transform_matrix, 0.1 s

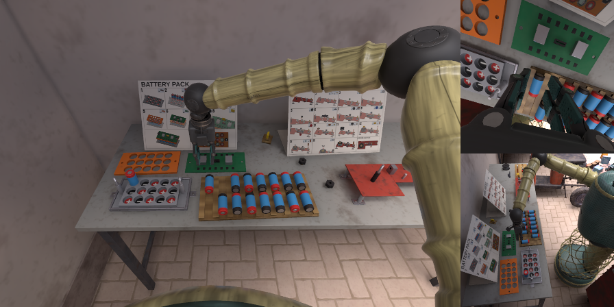R 657 224 126, -1 1 -100, 28 -96 -1, 36. Base. Camera 132 17 666, 71 16 -69, 21 -98 0
matrix: 0.960 0.280 -0.006 0.657 0.280 -0.960 0.006 0.224 -0.004 -0.008 -1.000 0.126; gripper: 0.036
base: 0.000 0.000 0.000

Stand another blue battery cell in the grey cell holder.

matrix: 0.965 0.257 -0.045 0.658 0.256 -0.966 -0.021 0.217 -0.049 0.009 -0.999 0.093
